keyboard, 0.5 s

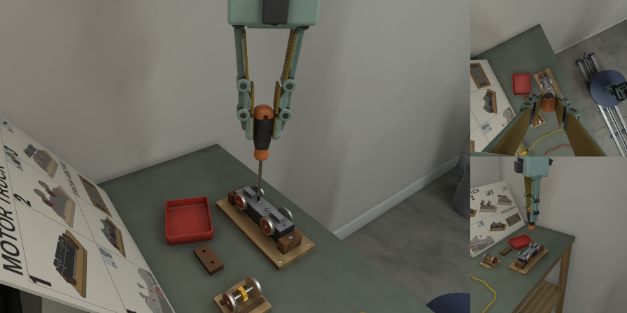R 47 247 494, -1 100 2, 100 1 1, 32. Camera 477, 0 54 84, 100 0 0

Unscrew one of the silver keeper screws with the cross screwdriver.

> q44 x9
